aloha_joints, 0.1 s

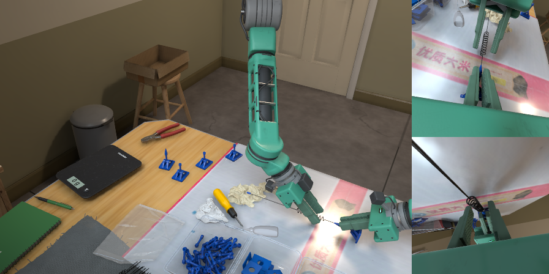R joints -26 21 16 14 74 -55 88, 402 130 744, -1 70 -72, -100 -2 0, 31. L joints 20 27 -4 26 81 -95 74, 401 183 746, 2 -82 -57, -100 -3 0, 8. Torso joints 463. Base. Camera 1142 176 1462, -74 -38 -56, -46 89 0
[0.351, 0.463, -0.077, 0.449, 1.412, -1.651, 1.296, 0.07, -0.455, 0.362, 0.275, 0.248, 1.295, -0.958, 1.531, 0.30, 0.463, 0.000, 0.000, 0.000]

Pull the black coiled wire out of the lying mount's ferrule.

[0.350, 0.473, -0.084, 0.439, 1.413, -1.649, 1.289, 0.00, -0.455, 0.362, 0.274, 0.247, 1.295, -0.958, 1.532, 0.30, 0.463, 0.000, 0.000, 0.000]
